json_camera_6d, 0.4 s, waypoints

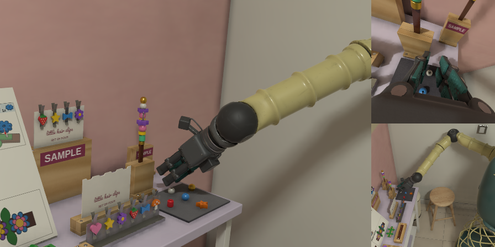R -34 117 1097, -61 52 59, 63 -14 77, 25. Camera 435, 8 -97 -24
{"arm": {"position": [-0.034, 0.117, 1.097], "rotation": [-0.479, -0.844, 0.242, 0.627, -0.136, 0.767], "gripper": 0.025}}

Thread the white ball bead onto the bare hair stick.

{"arm": {"position": [-0.037, 0.136, 1.102], "rotation": [-0.478, -0.843, 0.245, 0.628, -0.133, 0.766], "gripper": 0.025}}
